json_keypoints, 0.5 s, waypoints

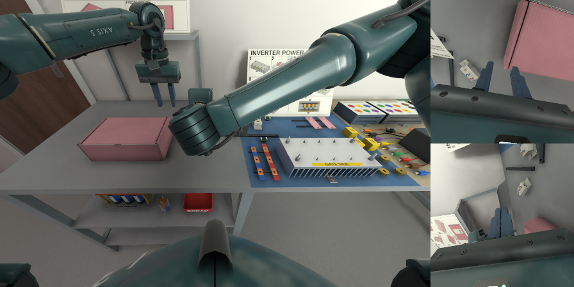R 479 28 985, 94 0 -34, -34 1 -94, 0. L 562 161 963, 4 2 -100, 0 100 2, 34. Base. Head 0 42. Camera 113 -1 1183, 74 0 -67, 0 -100 0
{"right": {"points": [366.4, 28.3, 1025.7, 482.6, 28.1, 994.0, 475.7, 28.3, 975.2]}, "left": {"points": [556.2, 158.4, 1083.3, 561.4, 187.9, 964.1, 561.7, 134.0, 962.9]}, "base": [0.0, 0.0, 0.000], "head": [-0.001, 0.733]}

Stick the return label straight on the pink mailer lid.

{"right": {"points": [366.3, 29.1, 1025.6, 482.5, 28.8, 994.0, 475.7, 28.9, 975.2]}, "left": {"points": [556.4, 158.8, 1083.3, 561.7, 188.2, 964.0, 561.9, 134.2, 962.9]}, "base": [1.0, 77.6, 0.003]}
